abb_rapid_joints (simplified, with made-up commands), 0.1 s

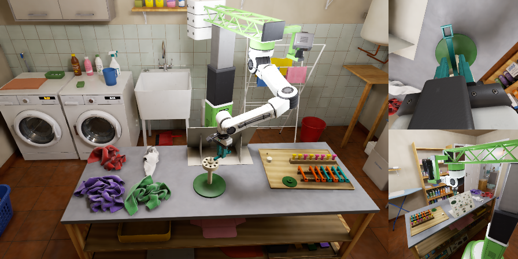R joints 10 85 108 91 -84 -73 153, 591 -397 193, 0 0 -100, 97 24 0, 24. Torso joints 584. Base. Camera 1477 -1005 1074, -74 37 -56, 44 90 0
MoveAbsJ [9.8,84.6,107.6,91.4,-83.9,-72.6,153.1], v10, fine, tool0;
g_MoveTo 23.9;
Set_torso [584.3];
Set_base [0.0,0.0,0.0];

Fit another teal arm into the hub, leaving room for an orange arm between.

MoveAbsJ [9.8,85.7,107.7,91.8,-84.9,-72.5,152.9], v50, fine, tool0;
Set_torso [587.5];
